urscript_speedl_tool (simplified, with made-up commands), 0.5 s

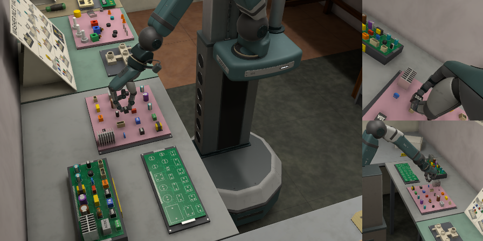R -186 807 959, 7 98 -19, -95 0 -31, 3, tips 16 33 124, 16 58 125, 7 44 65. Base. Camera 909, 0 67 74, 100 0 0

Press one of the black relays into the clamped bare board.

speedl(in_tool([0.029, -0.189, 0.023, 0.04, 0.12, -0.01]), a=5)
rq_move(255)
set_thumb([0.000, 0.000, 0.000])
set_index([0.000, 0.000, 0.000])
set_middle([0.000, 0.002, -0.003])
set_base([0.000, 0.000, 0.000])
